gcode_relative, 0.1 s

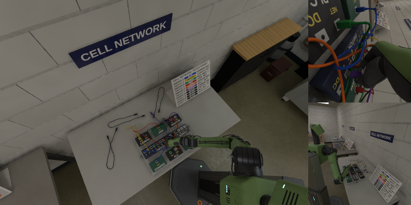R 415 -300 926, 52 -54 -66, 75 66 4, 1, tips 13 36 124, 16 59 125, 7 45 62, -10 44 56. Base. Camera 503 -42 2116, 5 -42 -91, -99 -17 2

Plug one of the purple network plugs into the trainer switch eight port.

G91 G1 X-0.3 Y0.5 Z0.0 A0.0 B0.0 C0.0 S0.0
